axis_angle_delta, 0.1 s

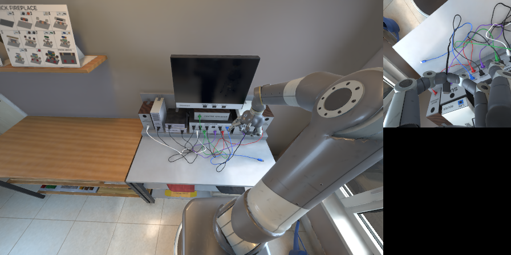R 508 -199 325, 5 -5 -100, 63 77 0, 0, tips 0 -12 158, 30 95 176, 0 8 161, -30 95 176. Base. Camera 19 154 921, 68 -3 -74, -4 -100 0

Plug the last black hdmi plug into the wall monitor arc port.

position: 2.9 3.5 2.3; rotation: 0.00 0.00 1.00 11.5; gripper: 0.1; thumb: 0.0 1.3 -0.8; index: 0.0 0.0 0.0; middle: 0.0 -2.1 -1.4; ring: 0.0 0.0 0.0
base: 0.0 0.0 0.0
